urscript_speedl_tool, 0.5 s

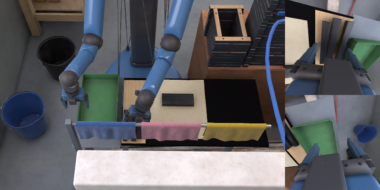R -301 1399 811, 0 100 0, -100 0 0, 94. L -20 1487 771, -22 97 1, -97 -22 1, 94. Base. Camera 1542, 1 85 53, 100 -1 0

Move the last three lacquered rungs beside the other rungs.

speedl(in_tool([0.000, 0.000, 0.000, 0.00, 0.00, 0.00]), a=5) # right
rq_move(0) # right
speedl(in_tool([0.000, -0.001, 0.040, 0.00, 0.00, 0.00]), a=5) # left
rq_move(0) # left
set_base([0.000, 0.000, 0.000])
